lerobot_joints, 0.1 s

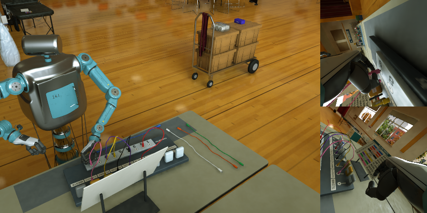R joints 20 91 -28 119 77 -21 9, 472 -351 293, 34 16 -93, 84 39 38, 10, tips 17 30 106, 18 65 108, 6 44 74. L joints 54 15 -93 77 6 -10 -16, 489 -91 60, 78 -28 -57, 33 94 -1, 1, tips 16 -35 106, 18 -57 108, 7 -45 63. Torso joints 389. Base. Camera 1619 -745 1244, -56 63 -53, 75 66 0
{"right_j1.pos": 20.4, "right_j2.pos": 91.0, "right_j3.pos": -28.0, "right_j4.pos": 118.5, "right_j5.pos": 77.1, "right_j6.pos": -20.5, "right_j7.pos": 9.4, "right_grip.pos": 10, "right_thumb_x.pos": 17.5, "right_thumb_y.pos": 29.5, "right_thumb_z.pos": 106.2, "right_index_x.pos": 17.5, "right_index_y.pos": 64.6, "right_index_z.pos": 107.6, "right_middle_x.pos": 5.8, "right_middle_y.pos": 43.7, "right_middle_z.pos": 73.7, "left_j1.pos": 53.7, "left_j2.pos": 14.9, "left_j3.pos": -93.3, "left_j4.pos": 76.9, "left_j5.pos": 5.6, "left_j6.pos": -9.7, "left_j7.pos": -16.2, "left_grip.pos": 1, "left_thumb_x.pos": 16.2, "left_thumb_y.pos": -35.5, "left_thumb_z.pos": 105.9, "left_index_x.pos": 18.4, "left_index_y.pos": -56.8, "left_index_z.pos": 108.2, "left_middle_x.pos": 6.7, "left_middle_y.pos": -45.1, "left_middle_z.pos": 62.9, "t1.pos": 389.1, "forward.pos": 0.0, "left.pos": 0.0, "turn_left.pos": 0.0}

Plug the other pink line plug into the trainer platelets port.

{"right_j1.pos": 20.5, "right_j2.pos": 90.7, "right_j3.pos": -27.9, "right_j4.pos": 118.5, "right_j5.pos": 77.1, "right_j6.pos": -20.9, "right_j7.pos": 9.4, "right_grip.pos": 10, "right_thumb_x.pos": 17.6, "right_thumb_y.pos": 29.7, "right_thumb_z.pos": 106.2, "right_index_x.pos": 17.5, "right_index_y.pos": 64.1, "right_index_z.pos": 107.5, "right_middle_x.pos": 5.7, "right_middle_y.pos": 44.0, "right_middle_z.pos": 74.1, "left_j1.pos": 52.8, "left_j2.pos": 15.0, "left_j3.pos": -93.0, "left_j4.pos": 75.9, "left_j5.pos": 5.2, "left_j6.pos": -9.3, "left_j7.pos": -16.3, "left_grip.pos": 0, "left_thumb_x.pos": 20.8, "left_thumb_y.pos": -54.9, "left_thumb_z.pos": 94.7, "left_index_x.pos": 22.8, "left_index_y.pos": -38.0, "left_index_z.pos": 94.6, "left_middle_x.pos": 6.7, "left_middle_y.pos": -45.0, "left_middle_z.pos": 63.0, "t1.pos": 388.7, "forward.pos": -0.1, "left.pos": 0.0, "turn_left.pos": 0.0}
